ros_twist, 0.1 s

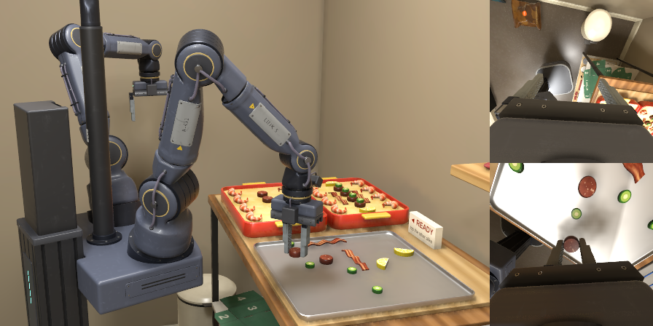R 289 -385 76, 0 0 -100, 43 -90 0, 31. L 310 432 265, 0 0 -100, 96 -27 0, 110. Base. Camera -488 -1331 601, 54 80 -25, 83 -56 0

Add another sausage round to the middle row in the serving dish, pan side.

right_twist: {linear: {x: 0.114, y: 0.204, z: 0.040}, angular: {x: 0.00, y: 0.00, z: 0.00}}
right_gripper: {position: 0.028}
left_twist: {linear: {x: 0.000, y: 0.000, z: 0.000}, angular: {x: 0.00, y: 0.00, z: 0.00}}
left_gripper: {position: 0.110}
cmd_vel: {linear: {x: 0.000, y: 0.000}, angular: {z: 0.00}}
